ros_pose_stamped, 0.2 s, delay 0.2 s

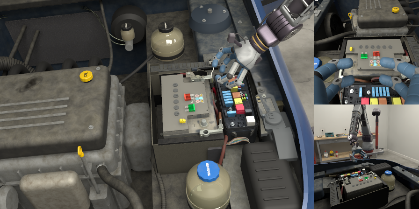R 772 -302 129, 73 0 -68, 0 -100 -1, 47, tips 18 -31 131, 18 31 131, -18 31 131, -18 -31 131. Camera 923 535 889, 5 -70 -72, -99 4 -11
pose: {position: {x: 0.7718, y: -0.3017, z: 0.1285}, orientation: {x: -0.916, y: 0.003, z: -0.401, w: 0.004}}
gripper: {position: 0.0466}
thumb: {thumb_x: 0.0184, thumb_y: -0.0312, thumb_z: 0.1305}
index: {index_x: 0.0184, index_y: 0.0315, index_z: 0.1308}
middle: {middle_x: -0.0184, middle_y: 0.0315, middle_z: 0.1308}
ring: {ring_x: -0.0184, ring_y: -0.0315, ring_z: 0.1308}

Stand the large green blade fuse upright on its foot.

pose: {position: {x: 0.8422, y: -0.2938, z: 0.0844}, orientation: {x: -0.898, y: 0.008, z: -0.440, w: 0.000}}
gripper: {position: 0.0334}
thumb: {thumb_x: 0.0184, thumb_y: -0.0261, thumb_z: 0.1301}
index: {index_x: 0.0184, index_y: 0.0253, index_z: 0.1298}
middle: {middle_x: -0.0184, middle_y: 0.0253, middle_z: 0.1298}
ring: {ring_x: -0.0184, ring_y: -0.0253, ring_z: 0.1298}
